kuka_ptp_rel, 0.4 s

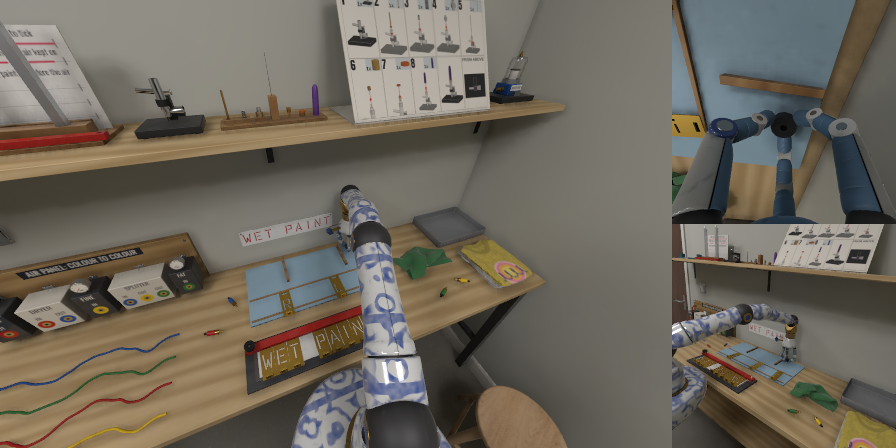R joints 18 67 5 41 -5 73 7, 673 -181 887, -1 0 -100, 93 -36 -1, 24, tips 0 -20 147, 18 10 146, -16 10 147. Torso joints 541. Base. Camera 21 121 1577, 73 -27 -62, -35 -94 0

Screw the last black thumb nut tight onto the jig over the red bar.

PTP_REL {A1 2.32, A2 -12.64, A3 2.55, A4 17.51, A5 -2.00, A6 -8.19, A7 -12.85}
GRIP(9.2)
